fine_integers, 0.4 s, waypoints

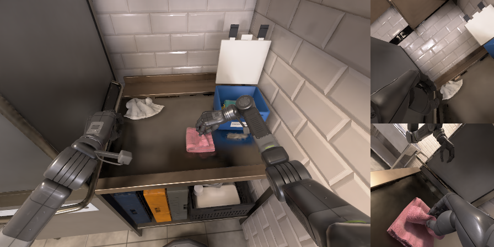R 542 -129 919, 12 37 -92, -8 93 37, 3, tips 14 35 125, 22 52 126, 0 53 127, -13 47 121, -28 48 109. L 463 179 1077, 61 -5 -79, -79 7 -61, 19, tips 15 -30 124, 21 -64 125, 4 -64 125, -13 -64 122, -28 -65 109. Base. Head -6 46. Camera 73 -8 1475, 69 -7 -72, -10 -100 0
54238,-12941,91868,-792,29575,5684,313,1390,3480,12455,2177,5249,12632,45,5338,12748,-1312,4712,12132,-2801,4845,10927,46331,17862,107707,-17649,19326,-6617,1886,1504,-2981,12422,2082,-6353,12523,398,-6382,12506,-1275,-6365,12170,-2777,-6536,10919,0,0,0,-985,7984

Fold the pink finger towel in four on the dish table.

54208,-13933,89943,-805,29577,5695,0,1942,7371,10483,1834,2751,11431,480,3845,11946,-1298,4663,12108,-2793,4842,10927,46329,17854,107711,-17653,19325,-6626,1884,1502,-2992,12421,2084,-6374,12529,395,-6374,12508,-1294,-6347,12113,-2770,-6543,10916,5,-25,-1,-970,7986
